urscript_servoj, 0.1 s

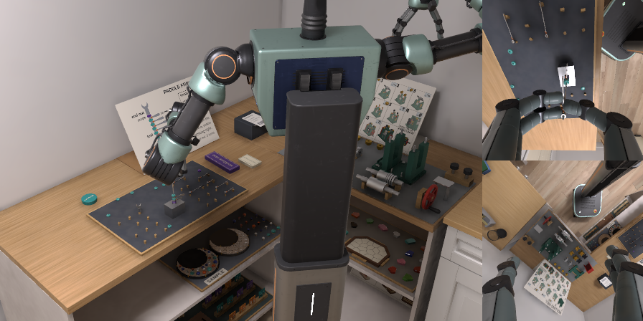R joints 39 102 126 -56 115 129, 284 -395 1472, 0 0 -100, 0 100 0, 126, tips 0 -75 146, 12 74 147, -12 74 147. L joints -19 33 117 22 -99 42, 318 389 993, -3 18 -98, -87 -48 -6, 0, tips 0 9 129, 12 -7 130, -12 -8 130. Torso joints 939. Base. Camera -1352 357 2066, 85 -10 -52, -12 -99 0
servoj([0.6888, 1.7785, 2.1970, -0.9846, 2.0077, 2.2551]) # right
rq_move(0) # right
set_thumb([0.000, -0.075, 0.146]) # right
set_index([0.012, 0.074, 0.147]) # right
set_middle([-0.012, 0.074, 0.147]) # right
servoj([-0.3232, 0.5756, 2.0464, 0.3774, -1.7207, 0.7414]) # left
rq_move(255) # left
set_thumb([0.000, 0.009, 0.129]) # left
set_index([0.012, -0.007, 0.130]) # left
set_middle([-0.012, -0.008, 0.130]) # left
set_torso([0.939])
set_base([0.000, 0.000, 0.0000])

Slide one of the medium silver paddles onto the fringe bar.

servoj([0.6856, 1.7823, 2.1963, -0.9842, 2.0039, 2.2523]) # right
servoj([-0.2808, 0.3954, 1.9120, 0.1358, -1.7011, 0.6245]) # left
set_thumb([0.000, 0.007, 0.128]) # left
set_index([0.012, -0.006, 0.129]) # left
set_middle([-0.012, -0.007, 0.129]) # left
set_base([0.000, 0.000, -0.0004])
